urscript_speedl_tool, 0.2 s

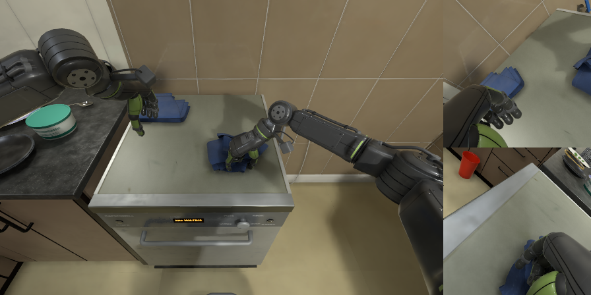R 62 514 406, -1 100 -2, -99 -2 -12, 35, tips 15 12 124, 15 81 125, 6 44 74, -10 40 66, -21 39 60. L -190 318 398, 0 100 -1, -17 -1 -99, 57, tips 15 -11 125, 21 -83 125, 4 -83 125, -12 -83 122, -27 -85 109. Base. Head 0 46. Camera 529, 0 72 69, 100 0 0

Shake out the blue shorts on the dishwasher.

speedl(in_tool([-0.002, -0.002, 0.002, 0.00, 0.00, 0.00]), a=5) # right
rq_move(163) # right
set_thumb([0.000, 0.000, 0.000]) # right
set_index([0.000, 0.000, 0.000]) # right
set_middle([0.000, 0.000, 0.000]) # right
set_ring([0.000, 0.000, 0.000]) # right
set_little([0.000, 0.000, 0.000]) # right
speedl(in_tool([0.000, 0.000, 0.000, 0.00, 0.00, 0.00]), a=5) # left
rq_move(103) # left
set_thumb([0.000, 0.000, 0.000]) # left
set_index([0.000, 0.000, 0.000]) # left
set_middle([0.000, 0.000, 0.000]) # left
set_ring([0.000, 0.000, 0.000]) # left
set_little([0.000, 0.000, 0.000]) # left
set_base([0.000, 0.000, 0.00])
set_head([0.00, 0.00])
